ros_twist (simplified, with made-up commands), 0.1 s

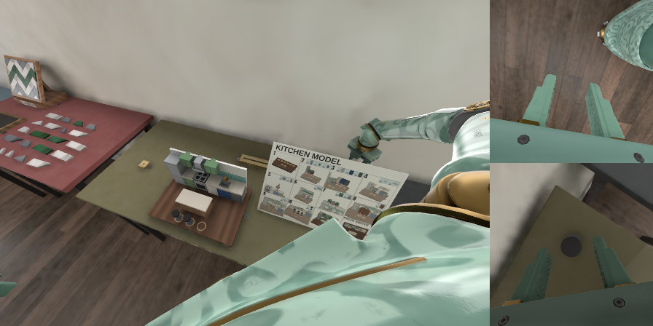R 306 -713 91, -1 -30 -96, -100 0 0, 48. L 322 380 285, 0 0 -100, -70 -71 0, 36. Base. Head -26 50. Camera 97 -33 668, 57 -28 -77, -44 -90 0

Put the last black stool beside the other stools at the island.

right_twist: {linear: {x: 0.000, y: 0.000, z: 0.000}, angular: {x: 0.00, y: 0.00, z: 0.00}}
right_gripper: {position: 0.048}
left_twist: {linear: {x: -0.032, y: 0.100, z: 0.045}, angular: {x: 0.00, y: 0.00, z: 0.00}}
left_gripper: {position: 0.036}
cmd_vel: {linear: {x: 0.000, y: 0.000}, angular: {z: 0.00}}
head: {pan: 0.00, tilt: 0.00}
